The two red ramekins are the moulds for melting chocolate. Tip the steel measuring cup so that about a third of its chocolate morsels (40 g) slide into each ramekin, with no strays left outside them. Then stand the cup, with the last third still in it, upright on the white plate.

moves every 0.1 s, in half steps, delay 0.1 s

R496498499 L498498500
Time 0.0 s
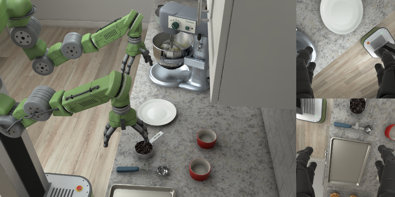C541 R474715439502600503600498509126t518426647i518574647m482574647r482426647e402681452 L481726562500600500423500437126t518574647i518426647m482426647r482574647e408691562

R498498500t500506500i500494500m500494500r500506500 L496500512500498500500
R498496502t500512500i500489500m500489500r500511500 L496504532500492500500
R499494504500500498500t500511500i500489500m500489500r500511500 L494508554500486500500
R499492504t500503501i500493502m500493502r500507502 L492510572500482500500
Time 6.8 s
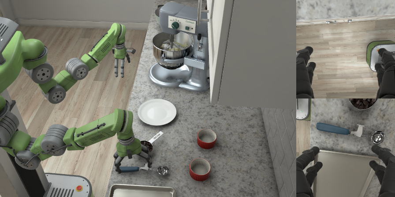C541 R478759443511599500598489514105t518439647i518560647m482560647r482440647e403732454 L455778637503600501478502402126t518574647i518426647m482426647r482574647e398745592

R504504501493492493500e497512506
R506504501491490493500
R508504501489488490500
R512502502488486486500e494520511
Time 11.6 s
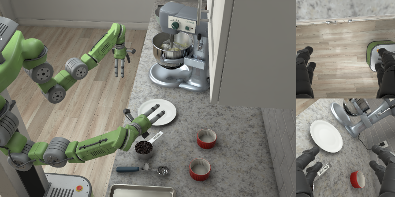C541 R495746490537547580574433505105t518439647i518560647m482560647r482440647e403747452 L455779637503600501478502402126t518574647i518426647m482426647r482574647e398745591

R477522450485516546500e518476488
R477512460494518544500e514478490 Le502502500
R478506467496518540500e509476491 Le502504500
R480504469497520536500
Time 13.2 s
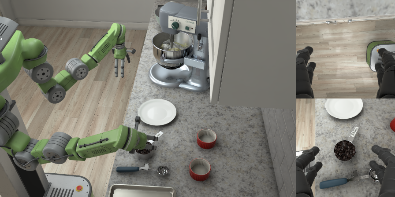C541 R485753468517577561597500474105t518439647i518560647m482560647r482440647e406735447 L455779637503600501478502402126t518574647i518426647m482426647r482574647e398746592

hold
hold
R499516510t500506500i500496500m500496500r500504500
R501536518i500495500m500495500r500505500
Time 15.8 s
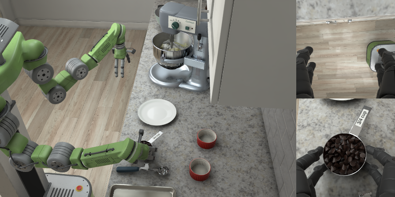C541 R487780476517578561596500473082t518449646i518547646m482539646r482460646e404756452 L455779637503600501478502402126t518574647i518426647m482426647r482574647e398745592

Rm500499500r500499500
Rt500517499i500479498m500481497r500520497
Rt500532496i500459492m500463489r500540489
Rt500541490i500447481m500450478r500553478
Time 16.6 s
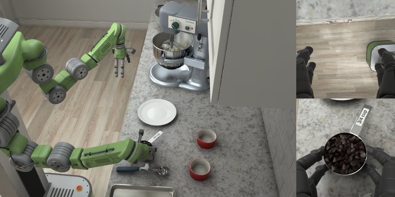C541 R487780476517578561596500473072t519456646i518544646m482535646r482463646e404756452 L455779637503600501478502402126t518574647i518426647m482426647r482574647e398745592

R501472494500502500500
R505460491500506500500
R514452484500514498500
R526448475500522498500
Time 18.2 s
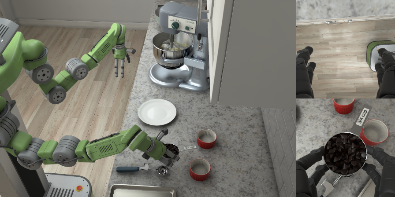C541 R515761454550581530556496417072t519456646i518544646m482535646r482463646e415742449 L455779637503600501478502402126t518574647i518426647m482426647r482574647e398745592

R541496465490532501500
R541498465488532500500
R541498465486532502500
R541500467484530502500
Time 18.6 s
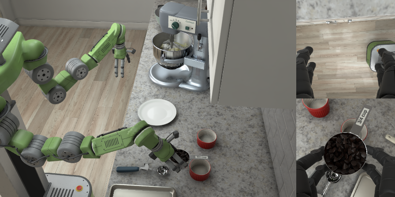C541 R524760446554583511536489407072t519456646i518544646m482535646r482463646e420736451 L455779637503600501478502402126t518574647i518426647m482426647r482574647e398745592

R541498469481528503500e538466516 Le504498501
R536502473477524505500
R527500480477516507500
R516502486477510509500
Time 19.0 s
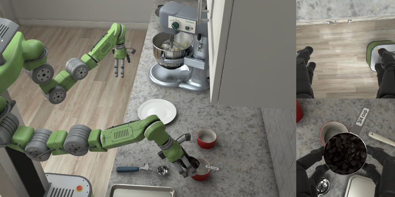C541 R533761440551586490519477404072t519456646i518544646m482535646r482463646e427728455 L455779637503600501478502402126t518574647i518426647m482426647r482574647e398745592

R507500493481504507500
R500500498485500506500
R496500499491498505500
hold
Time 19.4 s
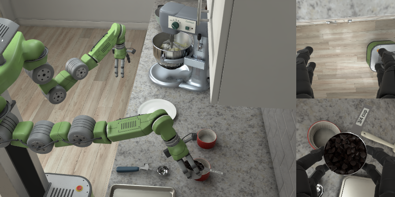C541 R535762438546586478518467407072t519456646i518544646m482535646r482463646e430721457 L455779637503600501478502402126t518574647i518426647m482426647r482574647e398745592

R494498499498500500500
hold
hold
hold
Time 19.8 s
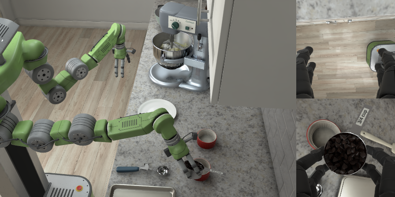C541 R535762438545586477518466408072t519456646i518544646m482535646r482463646e430721458 L455779637503600501478502402126t518574647i518426647m482426647r482574647e398745592

hold
hold
hold
hold
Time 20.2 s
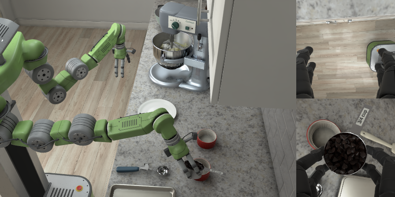C541 R535762438545586477518466408072t519456646i518544646m482535646r482463646e430722458 L455779637503600501478502402126t518574647i518426647m482426647r482574647e398745592

hold
hold
hold
hold
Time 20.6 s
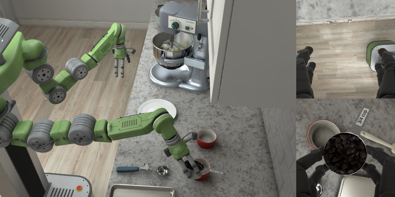C541 R535762438545586477518466408072t519456646i518544646m482535646r482463646e430722458 L455779637503600501478502402126t518574647i518426647m482426647r482574647e398745592

hold
hold
hold
hold
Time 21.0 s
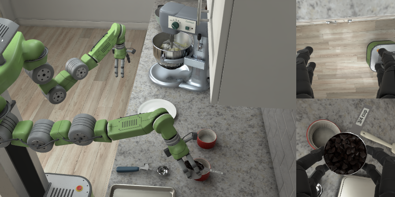C541 R535762438545586477518466408072t519456646i518544646m482535646r482463646e430722458 L455779637503600501478502402126t518574647i518426647m482426647r482574647e398745592

hold
hold
hold
hold
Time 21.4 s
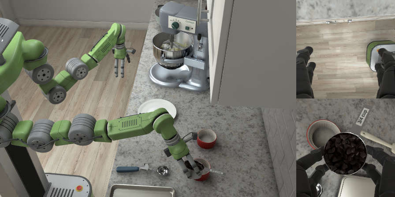C541 R535762438545586477518466408072t519456646i518544646m482535646r482463646e430722458 L455779637503600501478502402126t518574647i518426647m482426647r482574647e398745592

hold
hold
hold
hold
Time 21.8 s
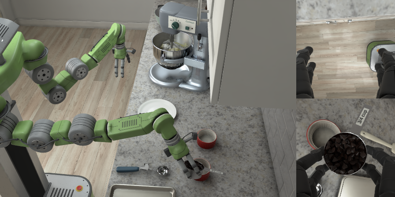C541 R535762438545586477518466408072t519456646i518544646m482535646r482463646e430722458 L455779637503600501478502402126t518574647i518426647m482426647r482574647e398745592

hold
hold
hold
hold
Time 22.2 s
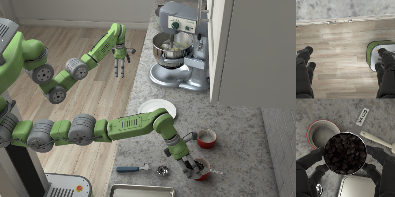C541 R535762438545586477518466408072t519456646i518544646m482535646r482463646e430721458 L455779637503600501478502402126t518574647i518426647m482426647r482574647e398745592

hold
hold
hold
hold
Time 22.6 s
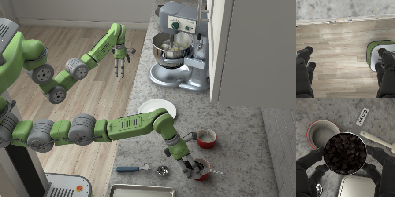C541 R535762438545586477518466408072t519456646i518544646m482535646r482463646e430722458 L455779637503600501478502402126t518574647i518426647m482426647r482574647e398745592

hold
R495504495496492501500
R495508493489484505500
R497506492485476506500
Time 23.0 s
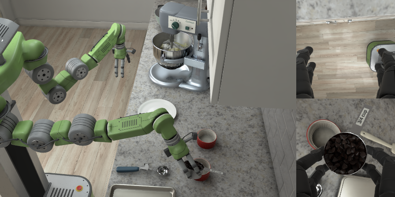C541 R535763438545586477522464409072t519456646i518544646m482535646r482463646e430722457 L455779637503600501478502402126t518574647i518426647m482426647r482574647e398745592

R499498494481470505500
R503494492479468503500
R507494495480468501500
R511494495480468499500
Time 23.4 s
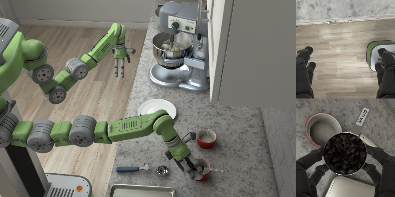C541 R536763437547585475541454421072t519456646i518544646m482535646r482463646e430724457 L455779637503600501478502402126t518574647i518426647m482426647r482574647e398745592

R513496496480468499500
R514496498478466499500
R516494498478468497500
R516494500478468497500
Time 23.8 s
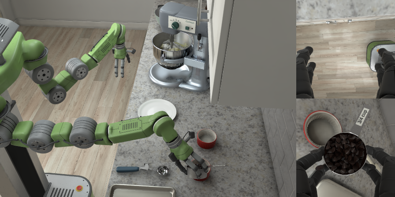C541 R540762436553581474557443441072t519456646i518544646m482535646r482463646e430727457 L455779637503600501478502402126t518574647i518426647m482426647r482574647e398745592

R516496502478468497500
R516496502478468497500
R514498504480468499500
R510496503482472499500
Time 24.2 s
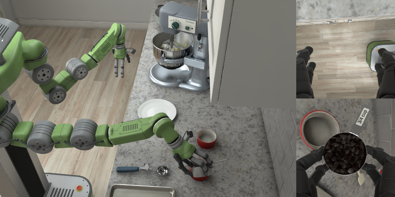C541 R545762437560576475567435465072t519456646i518544646m482535646r482463646e431729457 L455779637503600501478502402126t518574647i518426647m482426647r482574647e398745592

R508494503484478498500
R506496503486480498500
R506498503486480498500
R504498503484480500500
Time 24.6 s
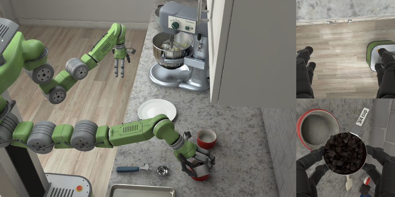C541 R547762438565573477571432484072t519456646i518544646m482535646r482463646e431730457 L455779637503600501478502402126t518574647i518426647m482426647r482574647e398745592

R504496503484480500500
R504494503484478502500
R502496502484478502500
R501498504484478500500
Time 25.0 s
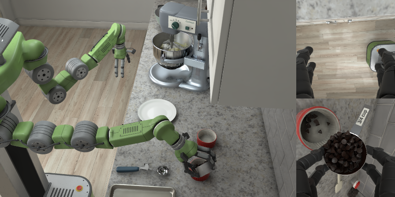C541 R549761439567571478573432503072t519456646i518544646m482535646r482463646e431731457 L455779637503600501478502402126t518574647i518426647m482426647r482574647e398745592

R501500506484478500500
R503498505484480500500
R503496505482480499500
R501498506482480499500
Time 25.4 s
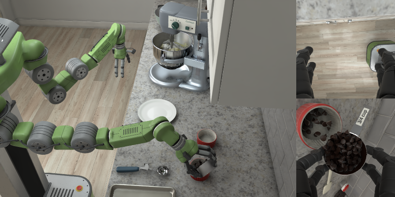C541 R551761440570568480571433522072t519456646i518544646m482535646r482463646e431733457 L455779637503600501478502402126t518574647i518426647m482426647r482574647e398745592

R497498506484480498500
R495498505486482496500
R495498503484482496500
R495498503485484494500
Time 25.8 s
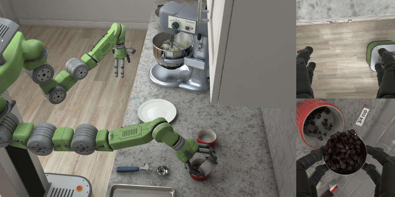C541 R551761442574565483566436540072t519456646i518544646m482535646r482463646e429738457 L455779637503600501478502402126t518574647i518426647m482426647r482574647e398745592

R495498503489488492500
R496500501495492495500
R496496499498498498500
R497496495508510503500
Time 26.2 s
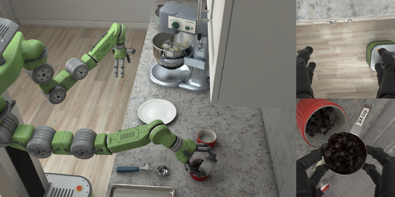C541 R552761442577561484560437549072t519456646i518544646m482535646r482463646e428742457 L455779637503600501478502402126t518574647i518426647m482426647r482574647e398745592

R497496492517520506500
R495496489523524507500
R491498489523526505500
R489498490524526503500
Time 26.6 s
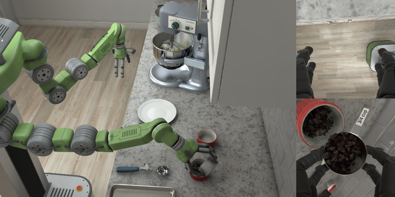C541 R552761441572567482568435533072t519456646i518544646m482535646r482463646e430734457 L455779637503600501478502402126t518574647i518426647m482426647r482574647e398745592

R487496492522526499500
R485496492522526499500
R483498490522526499500
R486496488521528497500
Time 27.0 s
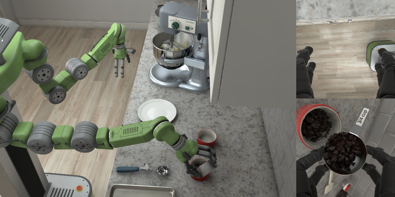C541 R550762439568570479573432509072t519456646i518544646m482535646r482463646e431731457 L455779637503600501478502402126t518574647i518426647m482426647r482574647e398745592

R484498488521528497500
R482498487520528499500
R482498485520526501500
R482498487518522501500
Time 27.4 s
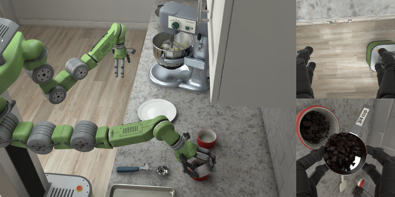C541 R547762437564573476571432484072t519456646i518544646m482535646r482463646e431729457 L455779637503600501478502402126t518574647i518426647m482426647r482574647e398745592

R485496490514518500500
R487500492
R492496497502504498500
hold
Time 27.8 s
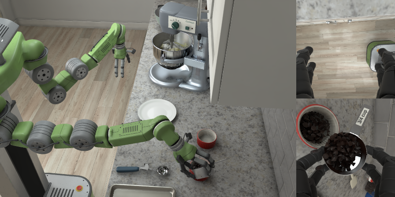C541 R545762435562575476569434472072t519456646i518544646m482535646r482463646e430729456 L455779637503600501478502402126t518574647i518426647m482426647r482574647e398745592

hold
hold
hold
hold
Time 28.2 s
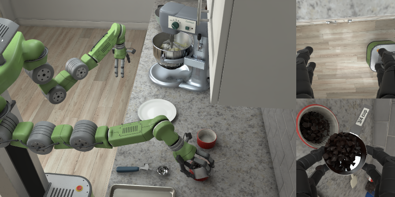C541 R545762435562575476569433471072t519456646i518544646m482535646r482463646e430729456 L455779637503600501478502402126t518574647i518426647m482426647r482574647e398745592

R490498497506508501500
R486498496512516502500
R482498495514520500500
R480498495516524500500
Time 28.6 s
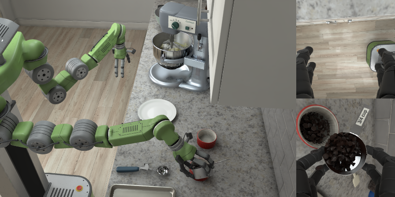C541 R544762435559576475567436463072t519456646i518544646m482535646r482463646e430727456 L455779637503600501478502402126t518574647i518426647m482426647r482574647e398745592

R478498495518526501500
R476498497518526501500
R478500497514522500500e502502500 Le504498501
R484498498512518502500e502498500
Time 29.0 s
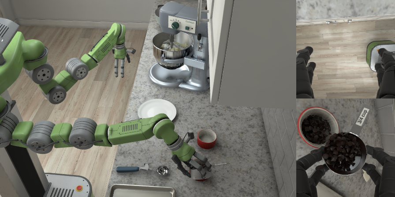C541 R541762434555580474559442445072t519456646i518544646m482535646r482463646e430726456 L455779637503600501478502402126t518574647i518426647m482426647r482574647e398745592

R490498499e502492498
hold
hold
hold
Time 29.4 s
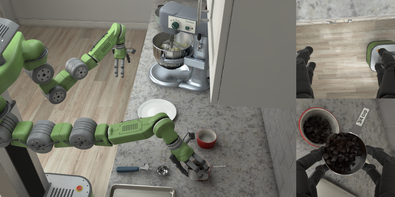C541 R540762434552581474556444439072t519456646i518544646m482535646r482463646e431726456 L455779637503600501478502402126t518574647i518426647m482426647r482574647e398745591

hold
R494498499
hold
R494498499500500498500
